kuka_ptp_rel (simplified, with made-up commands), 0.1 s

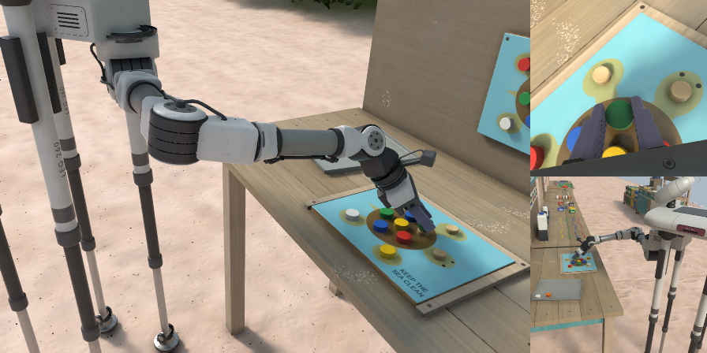R joints 48 92 -100 95 -119 46 48, 924 20 50, 66 16 -73, 23 -97 0, 29. Torso joints 639. Base. Camera 866 -817 570, -30 82 -49, 93 35 3

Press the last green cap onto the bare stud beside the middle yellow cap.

PTP_REL {A1 -0.03, A2 -0.29, A3 -0.18, A4 -0.09, A5 -0.36, A6 -0.14, A7 0.10}
GRIP(0.0)
